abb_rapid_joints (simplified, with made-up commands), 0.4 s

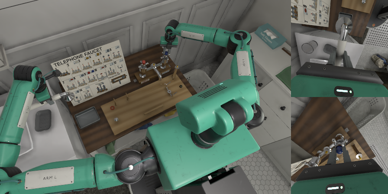R joints 94 34 -108 75 -83 76 63, 705 -242 194, -1 0 -100, -39 -92 0, 20. L joints 105 79 -96 105 -85 98 -57, 506 498 343, 0 0 -100, -99 -13 0, 23. Torso joints 736. Base. Camera -6 270 1141, 41 -23 -88, -38 -92 7
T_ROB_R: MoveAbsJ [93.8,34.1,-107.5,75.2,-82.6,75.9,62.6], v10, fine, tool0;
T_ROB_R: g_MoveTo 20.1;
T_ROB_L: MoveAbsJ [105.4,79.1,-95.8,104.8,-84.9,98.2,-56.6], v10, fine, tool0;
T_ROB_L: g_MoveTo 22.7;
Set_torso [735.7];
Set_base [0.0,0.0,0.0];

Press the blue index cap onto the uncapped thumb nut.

T_ROB_R: MoveAbsJ [93.9,34.0,-107.5,74.9,-82.4,76.1,62.4], v10, fine, tool0;
T_ROB_R: g_MoveTo 33.1;
T_ROB_L: MoveAbsJ [105.4,79.0,-95.8,104.7,-84.9,98.2,-56.6], v10, fine, tool0;
T_ROB_L: g_MoveTo 0.0;
